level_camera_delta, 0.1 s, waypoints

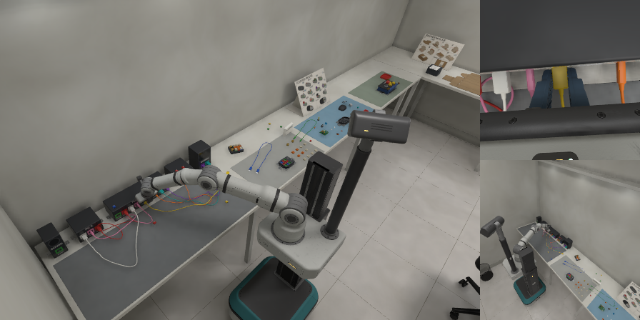R -470 1372 1163, -31 90 30, 70 0 71, 19. Base. Camera 1419, 4 66 75, 100 -6 0

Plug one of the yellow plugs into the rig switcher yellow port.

R500499501501500501510 B500500500
